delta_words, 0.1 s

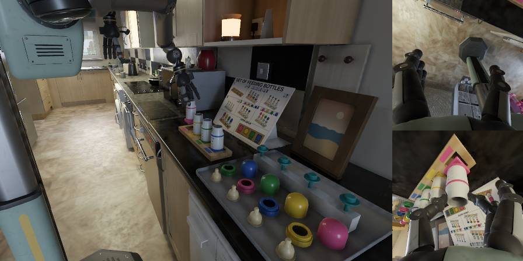R -30 247 1026, 32 94 -9, 27 0 96, 34, tips 0 -27 144, 23 78 145, 0 25 146, -23 78 145. L -412 32 1103, 0 100 1, 63 1 -77, 126, tips 0 76 145, 23 -74 147, 0 -74 147, -23 -74 147. Base. Camera 1331, 0 37 93, 100 0 0

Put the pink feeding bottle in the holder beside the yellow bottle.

R right 0 close 15t500513496i500500500m500481494r500500500 L right 0 B500500500
